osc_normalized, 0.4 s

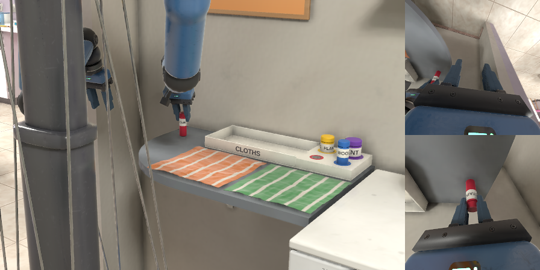R 603 129 70, 43 11 -90, -25 97 0, 23. L 376 289 135, 31 0 -95, 0 100 0, 48. Base. Camera -963 -854 569, 83 48 -29, 50 -86 1

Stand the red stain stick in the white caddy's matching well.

[-0.047, -0.338, 0.363, 0.003, -0.001, -0.027, 1.00, 0.000, 0.000, 0.000, 0.000, 0.000, 0.000, -0.03, 0.000, 0.000, 0.000]
